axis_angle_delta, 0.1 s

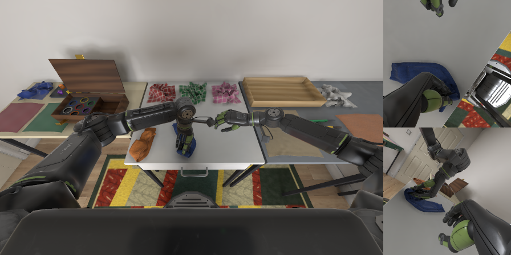R 445 -140 851, 12 48 -87, 22 85 49, 24, tips 15 27 124, 21 66 125, 4 67 125, -13 67 122, -27 68 110. L 337 32 819, -70 25 -67, -63 23 74, 0, tips 14 -47 125, 21 -60 127, 3 -59 125, -12 -53 122, -28 -55 109. Base. Head 0 55. Camera 95 -2 1362, 57 0 -82, 0 -100 0

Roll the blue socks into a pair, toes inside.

right position: 0.0 0.0 0.0; gripper: 2.4; thumb: 0.0 0.0 0.0; index: 0.0 0.0 0.0; middle: 0.0 0.0 0.0; ring: 0.0 0.0 0.0; little: 0.0 0.0 0.0
left position: 0.8 -0.3 0.0; rotation: -0.57 -0.82 0.04 0.1; thumb: 0.3 -1.8 -0.7; index: -0.1 1.4 -0.4; middle: 0.0 0.3 -0.1; ring: 0.0 -0.1 0.0; little: 0.0 0.0 0.0
base: 0.0 0.0 0.0
head: -0.2 0.0
